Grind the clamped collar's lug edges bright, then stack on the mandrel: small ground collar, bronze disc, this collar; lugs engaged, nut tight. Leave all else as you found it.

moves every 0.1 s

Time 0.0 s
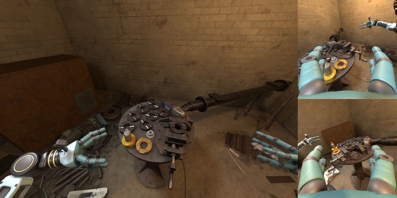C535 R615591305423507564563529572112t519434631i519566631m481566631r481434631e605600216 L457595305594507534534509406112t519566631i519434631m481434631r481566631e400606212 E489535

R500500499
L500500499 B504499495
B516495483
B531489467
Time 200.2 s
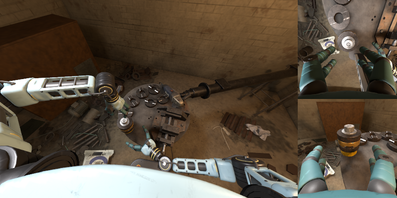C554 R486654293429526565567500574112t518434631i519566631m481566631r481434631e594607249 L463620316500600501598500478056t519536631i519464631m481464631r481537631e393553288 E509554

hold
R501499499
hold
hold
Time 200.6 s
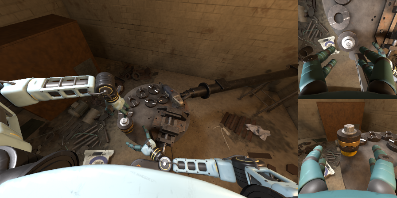C554 R486654293429526565567500574112t518434631i519566631m481566631r481434631e594607249 L463620316500600501598500478056t519536631i519464631m481464631r481537631e393553288 E509554

done
